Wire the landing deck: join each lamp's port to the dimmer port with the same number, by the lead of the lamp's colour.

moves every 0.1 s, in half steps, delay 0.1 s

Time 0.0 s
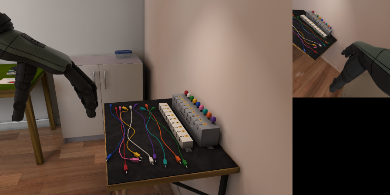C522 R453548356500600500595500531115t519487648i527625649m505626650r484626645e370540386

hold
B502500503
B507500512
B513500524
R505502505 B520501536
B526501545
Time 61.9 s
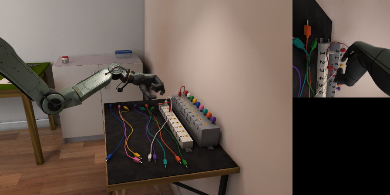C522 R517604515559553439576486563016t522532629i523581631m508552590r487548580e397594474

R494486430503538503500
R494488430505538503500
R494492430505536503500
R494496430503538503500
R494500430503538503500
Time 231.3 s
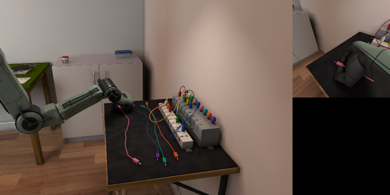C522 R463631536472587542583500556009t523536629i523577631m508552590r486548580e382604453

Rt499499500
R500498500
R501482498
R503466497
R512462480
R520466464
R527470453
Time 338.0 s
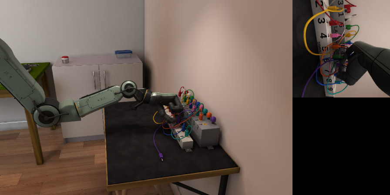C522 R536615470557563447579477557000t521543629i525567632m508554575r486552567e401597454

R499500502500500500500
R507500498490496497500t503511495m500500501
R515500492478492496500t502512494i501487492r500500501
R517500490474490495500t502515493i501485491
R517500492479492494500t503514493
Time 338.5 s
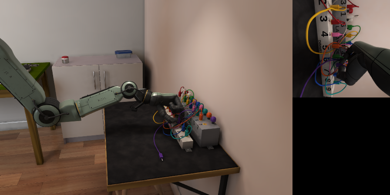C522 R538614470559557443577481561000t521542629i524567632m508555575r486552567e401597455

R509500496488496497500t502512495i502488493
Rt502513494i498487492
Rt502515493i499485491
Ri503485491
Rt503512494i503488492
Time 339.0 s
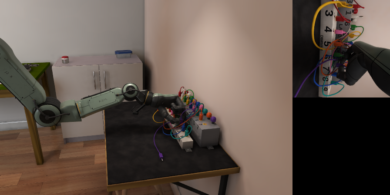C522 R539614469562552441575484564000t521542629i524567633m508555575r486552567e401596455

hold
hold
Rt502513494
Rt502515493i501485491
Rt502517492i501483490
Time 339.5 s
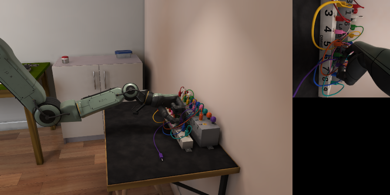C522 R540614469562552441575484564000t522542629i527567632m508555575r486552567e402596455

Ri502484490
Rt503513494i503487492r500500499
Rt503512494
hold
Rt502514493i500486491r500500501
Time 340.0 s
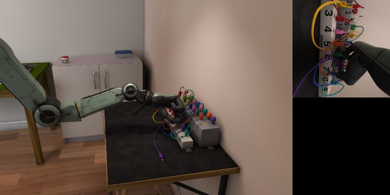C522 R540614469562552441575484564000t522542629i527567632m508555575r486552567e402596455

Rt502516492i500484490
Rt503519490i499483489
Ri497483489
R500500500i501482488
Rt504515493i503485491m500500499r500500499
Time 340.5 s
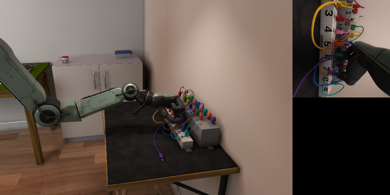C522 R539614469562552441575484564000t520542629i525567633m508555575r486552568e401596455

Rt503512494i502487492
hold
Rm500499501
hold
R503500497502496494500
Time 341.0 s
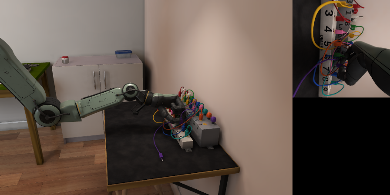C522 R540614469562552441575484564000t520542629i524567633m508554575r486552567e401596455

R506502493506494487500
R507502488507494483500
R510502486504492485500t504515493i503486491r500500501
R509502490502494486500t504517492i504484490
R504502493501496490500t504514493i503486491
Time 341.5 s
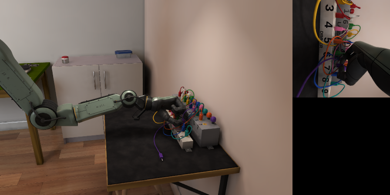C522 R542614467571546447568473568000t520542629i525567633m508554575r486552567e399598452

R498500501499500502500t503512494i502488492
R494498509499506512500
R490498514498508516500
R490498514497508518500
R494498509497506512500
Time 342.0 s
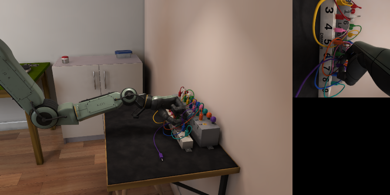C522 R540614468566550444572478566000t520542629i524567632m508554575r486552568e399598453

R497498503t504514493i503486491
Rt504513495i503487493
hold
hold
Rt503514493i500486491
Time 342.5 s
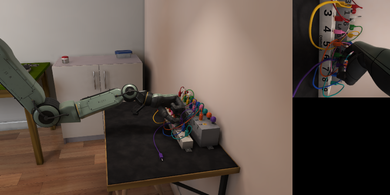C522 R540614469563551442574481564000t521542629i528567632m508554575r486552568e401597454

Rt503517491i500483489
R498502501506504502500t504519489i502481487
R493502504514508504500t504517491i502483489r500500499
R488502507519506505500t504512494i502487492m500501499
R486500507522504504500
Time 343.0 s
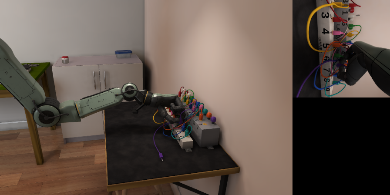C522 R538614469560557444577478560000t520542629i525567633m508554575r486552567e401597455

R491498504
R498500501500502500500m500500501
R507500498488500499500
R514500495480496497500
R514500495480496497500
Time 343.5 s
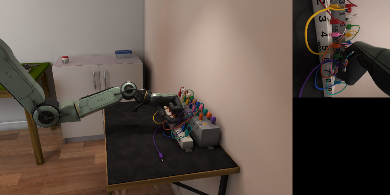C522 R538614470559558444577478559000t521542629i527567632m508555575r486552567e400597454

R510500494486500496500
R507500496
R502500499498500499500
hold
hold
R500498500501500502500
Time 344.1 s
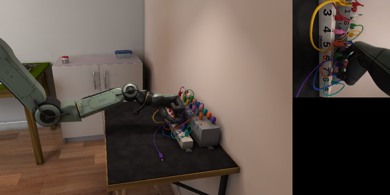C522 R540614469561552440577481562000t521542629i527567632m508555576r486552567e401596455

R500498500501500504500
R500502500
R500508500
R498510499
R498510499t503513494i500487492r500500501
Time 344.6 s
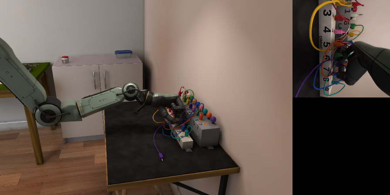C522 R539614469560553440577482562000t521542629i527567632m508555576r486552567e402596455

R500510500t503515492i501485490
Rt503518491i502483489
Rt504520490i504481488
Rt505522488i505479486
Rt506524486i505477484
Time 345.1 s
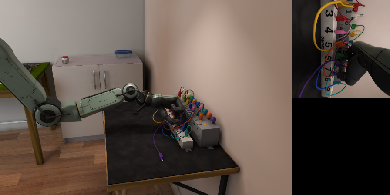C522 R539616469560553440577482561000t520542629i525567632m508555576r486552568e402596455

hold
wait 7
Rt505521488i504479486r500500499
Rt504517491i503483489m500500499
R502506501500500500500t503513494i502487492m500500498r500501498
R500514500502500499500t504514493i502486491m500500499r500500499
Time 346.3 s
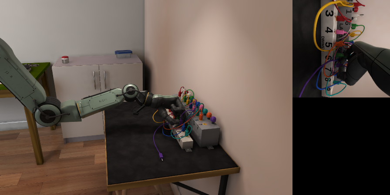C522 R539616469560553440577482561000t520542629i526566632m508555575r486552567e402596455

R500520500503500497500t504517492i503484490r500500501
R500524500503500495500t505519490i504482488m500500501
R500528500503500495500t505521489i504480487
R500530500503500495500t506523488i505478485
R500532500503500495500t507524487i505477484
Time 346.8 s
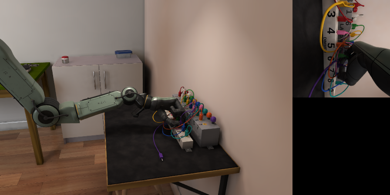C522 R539618469562553442576477561000t518542629i525567632m508555575r486552567e400597454

R500528500
R499524502
hold
hold
R499510502t508521488i505480486m500499502r500499501
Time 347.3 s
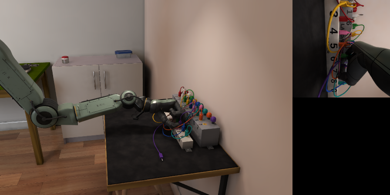C522 R539620469564553444575473560000t517542629i524567632m508555575r486552567e399598454

R499500502t506511494i502491492m500499506r500498505
R499498502t505498499i500505497m500499508r500498507
Rt504494501i499510499m500497508r500496509
R499500504t505493501i499511500m500500504r500498508
R499500504t503494500i499509500m500500503
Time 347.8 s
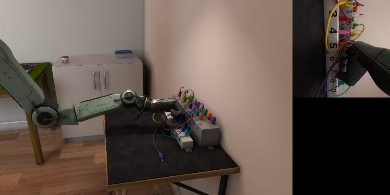C522 R539619469563553444575474560002t520540629i524571630m508552583r486549575e399598454

R499484502t502495499i499506500m500501505
R499468502
R499458502t500499500i500501501
R498456501t499502500i500498500
R495458505i500497500
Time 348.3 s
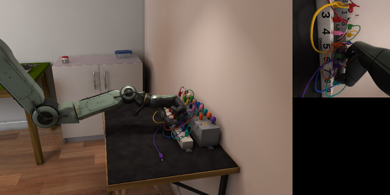C522 R539613469563553443575474560014t523533628i523580630m508553589r486548580e399598454

R491462510t499502500i500497500
R478468521
R467474524500502500500
R457476505501506502500
R447476480502512507500
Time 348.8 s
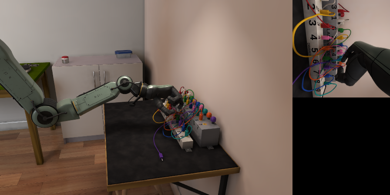C522 R534604473563553443576474560010t522536628i523577630m508553590r486548580e398598456

R440478453501518511500
R437480433501524513500
R441488426503526513500
R451500427503526513500
R465518429502526515500
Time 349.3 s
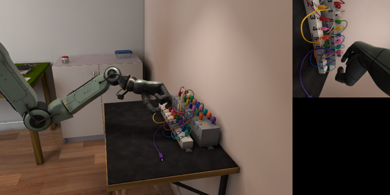C522 R516598458546560434588481544010t522536628i523577630m508553590r486548580e390602452

R481532433502524515500
R494550436501524513500
R505564441501524513500
R510570440503522513500
R511566445503520511500
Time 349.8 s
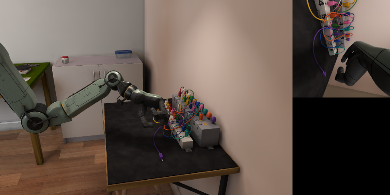C522 R512609441524565428597491525010t522536628i523577630m508553590r486548580e392601450

R507542467500512506500
hold
hold
hold
R503516482
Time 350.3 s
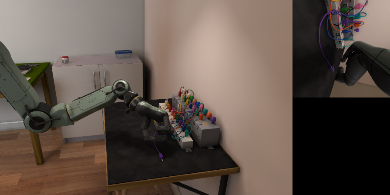C522 R513618434514567427599496515010t522536628i523577630m508553590r486548580e394600449

R505530464
R506532462
R504528470
R503526482
R502520492
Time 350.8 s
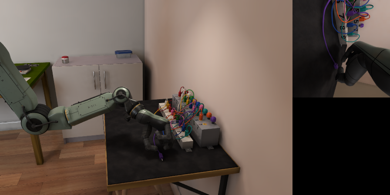C522 R514625427514567427599496515010t522536628i523577630m508553590r486548580e393601447

R499518498
R499518498
hold
hold
hold
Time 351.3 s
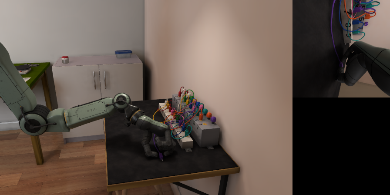C522 R514630425514567427599496515010t522536628i523577630m508553590r486548580e392601446

Rt500501500i500497500
Rt500503500i500495500
hold
Rt501503500i501495500
Rt500502500i500495500
Rt500502500i500495500
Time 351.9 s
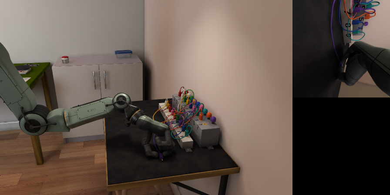C522 R514630425514567427599496516004t522539628i524572631m508553590r486548580e392601446

R500502500t500503500i501495500
Rt500499500i500499500
Rt501507497i502493496m500500498r500500498
Rt502515492i503486491m500499496r500500496
Rt503520489i504481487
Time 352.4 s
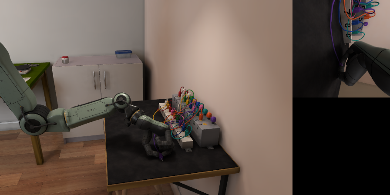C522 R514629425514567427599496516001t522541628i525568631m508553589r486548579e393601446

Rm500500496r500500496
Rt502520489i503480487m500500496r500500497
Rm500500496r500500497
Rt503520489m500500496r500501497
Rm500500496r500501497
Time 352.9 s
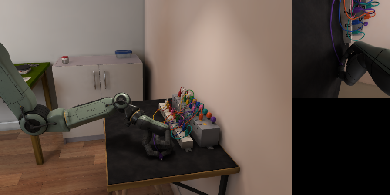C522 R514629425514567427599496516000t522542628i525568631m508552582r486548573e393601446

hold
R500490500502500499500m500501497r500501497
R500466500507502498500
R503450503512506495500t503516492i503483490m500501498r500501497
R507448506519512493500t502512494i502487492m500501497
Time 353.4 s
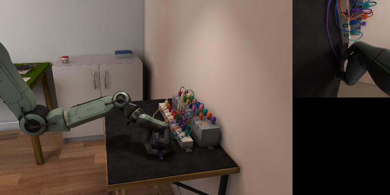C522 R514625426514569429599494514000t522542628i525568631m508553577r486550569e394601446

R508452508525514490500t502509496i502490494r500501498
R511452511528516489500m500501499r500502499
R511454511528518489500r500501500
R509454513530518487500
R509454513530516487500
